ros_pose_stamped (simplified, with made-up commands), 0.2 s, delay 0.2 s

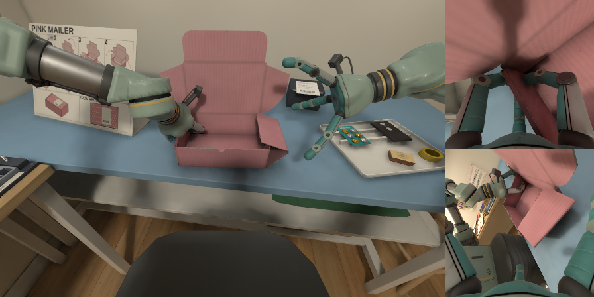R 478 -156 140, 13 90 -42, -1 -42 -91, 142, tips 0 -109 127, 95 55 129, -94 54 130. L 568 112 28, 65 -7 -76, -21 -97 -9, 4, tips 0 15 131, 6 -5 133, -5 -4 133. Base. Head 0 41. Camera 106 -1 356, 75 0 -66, 0 -100 0
right_pose: {position: {x: 0.4779, y: -0.1560, z: 0.1401}, orientation: {x: -0.841, y: 0.040, z: -0.054, w: 0.538}}
right_gripper: {position: 0.1421}
right_thumb: {thumb_x: 0.0000, thumb_y: -0.1091, thumb_z: 0.1272}
right_index: {index_x: 0.0952, index_y: 0.0547, index_z: 0.1290}
right_middle: {middle_x: -0.0940, middle_y: 0.0542, middle_z: 0.1298}
left_pose: {position: {x: 0.5675, y: 0.1122, z: 0.0282}, orientation: {x: -0.930, y: 0.113, z: -0.349, w: 0.005}}
left_gripper: {position: 0.0037}
left_thumb: {thumb_x: 0.0000, thumb_y: 0.0150, thumb_z: 0.1313}
left_index: {index_x: 0.0062, index_y: -0.0052, index_z: 0.1332}
left_middle: {middle_x: -0.0051, middle_y: -0.0040, middle_z: 0.1327}
base: {forward: 0.0000, left: 0.0000, turn_left: 0.000}
head: {pan: -0.001, tilt: 0.722}

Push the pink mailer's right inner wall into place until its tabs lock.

right_pose: {position: {x: 0.5002, y: -0.1254, z: 0.1145}, orientation: {x: -0.776, y: 0.025, z: -0.024, w: 0.630}}
right_thumb: {thumb_x: 0.0000, thumb_y: -0.1093, thumb_z: 0.1275}
right_index: {index_x: 0.0953, index_y: 0.0546, index_z: 0.1287}
right_middle: {middle_x: -0.0952, middle_y: 0.0548, middle_z: 0.1286}
left_pose: {position: {x: 0.5684, y: 0.1135, z: 0.0158}, orientation: {x: -0.921, y: 0.112, z: -0.372, w: 0.018}}
left_gripper: {position: 0.0000}
left_thumb: {thumb_x: 0.0000, thumb_y: 0.0129, thumb_z: 0.1297}
left_index: {index_x: -0.0015, index_y: 0.0008, index_z: 0.1272}
left_middle: {middle_x: 0.0010, middle_y: 0.0010, middle_z: 0.1269}
